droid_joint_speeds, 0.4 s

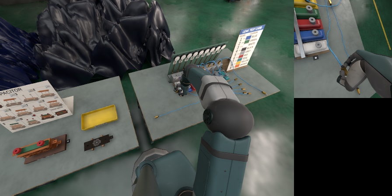R joints -63 47 74 62 121, 317 558 935, -34 47 -81, 41 -71 -58, 0, tips 18 37 105, 18 60 106, 6 46 62. Torso joints 630. Base. Head 70 60. Camera -37 236 1565, 17 47 -87, 94 -34 0

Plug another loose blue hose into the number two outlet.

[0.06, -0.13, 0.25, -0.77, -0.37, 1.00, 0.000, 0.000, 0.000, 0.000, 0.000, 0.000, 0.000, 0.000, 0.000, 0.000, 0.000, 0.000, 0.000, 0.00, 0.00]
